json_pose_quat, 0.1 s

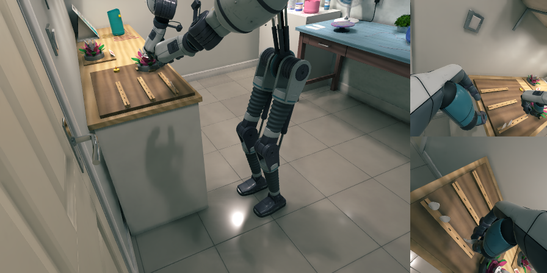R 453 -257 977, -35 -52 -78, 91 -1 -41, 0, tips 22 48 153, 34 65 155, 9 66 154. L 512 112 1080, -25 -79 -57, -97 20 14, 16, tips 22 -32 153, 23 -83 155, 9 -55 92. Base. Camera 791 1078 1398, -31 -77 -56, -91 41 -7
{"right": {"position": [0.453, -0.257, 0.977], "rotation": [0.045, 0.630, 0.702, -0.329], "gripper": 0.000, "thumb": [0.022, 0.048, 0.153], "index": [0.034, 0.065, 0.155], "middle": [0.009, 0.066, 0.154]}, "left": {"position": [0.512, 0.112, 1.080], "rotation": [0.398, 0.584, -0.665, 0.242], "gripper": 0.016, "thumb": [0.022, -0.032, 0.153], "index": [0.023, -0.083, 0.155], "middle": [0.009, -0.055, 0.092]}, "base": [0.000, 0.000, 0.000]}

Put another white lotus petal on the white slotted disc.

{"right": {"position": [0.457, -0.301, 1.001], "rotation": [0.053, 0.610, 0.724, -0.319], "thumb": [0.023, 0.054, 0.151], "index": [0.033, 0.061, 0.153], "middle": [0.009, 0.063, 0.153]}, "left": {"rotation": [0.398, 0.584, -0.665, 0.243], "gripper": 0.017, "thumb": [0.022, -0.033, 0.153], "index": [0.023, -0.084, 0.156]}}
